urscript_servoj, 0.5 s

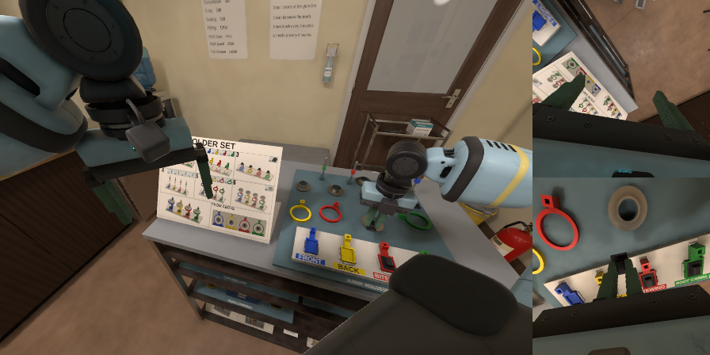R joints 78 96 -57 124 91 -86 -104, 340 -466 953, 0 -1 -100, -74 -68 1, 13. L joints 123 9 -66 91 101 -115 86, 432 5 1161, 0 0 -100, 0 100 0, 110. Torso joints 433. Base. Camera 177 -40 1359, 72 -37 -59, -45 -89 0
servoj([1.3549, 1.6752, -1.0008, 2.1597, 1.5856, -1.4951, -1.8105]) # right
rq_move(225) # right
servoj([2.1501, 0.1600, -1.1518, 1.5825, 1.7550, -2.0066, 1.4988]) # left
rq_move(0) # left
set_torso([0.433])
set_base([0.000, 0.000, 0.0000])

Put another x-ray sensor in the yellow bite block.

servoj([1.3128, 1.5313, -0.9852, 2.3872, 1.4858, -1.5347, -1.5448]) # right
rq_move(236) # right
set_base([0.000, 0.000, -0.0001])
